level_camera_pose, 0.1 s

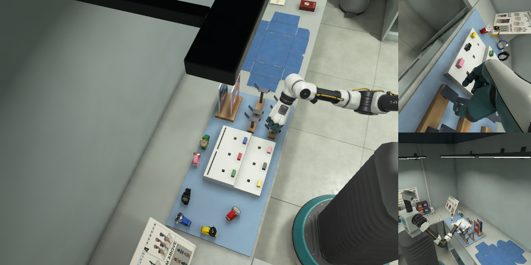R 256 1305 762, -23 97 8, -35 0 -93, 23, tips 15 21 124, 15 73 126, 6 44 74, -10 40 66, -21 39 60. Base. Camera 1397, -6 87 49, 100 7 0
R564826441477597508465500407023t500500500i500500500m500500500r500500500l500500500 B500500500

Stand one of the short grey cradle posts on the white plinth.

R564829440477597509465500406022l500500499
